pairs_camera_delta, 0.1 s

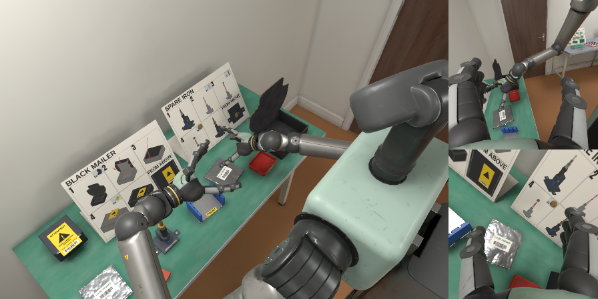R 2 -12 1353, -72 7 69, 11 -97 22, 126, tips 0 -75 145, 23 74 147, 0 74 147, -23 74 147. L -14 49 952, 76 -46 46, 63 72 -31, 126, tips 0 76 145, 23 -74 147, 0 -74 147, -23 -74 147. Base. Camera 1232, 0 -63 -78

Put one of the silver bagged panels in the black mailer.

R: position x=+10 y=+21 z=+13 rotation rx=-8.7 ry=+3.7 rz=+7.3 thumb thumb_x=+0 thumb_y=+0 thumb_z=+0 index index_x=+0 index_y=+0 index_z=+0 middle middle_x=+0 middle_y=+0 middle_z=+0 ring ring_x=+0 ring_y=+0 ring_z=+0 | L: position x=+0 y=+0 z=+0 | base forward=+0 left=+0 turn_left=+0.0
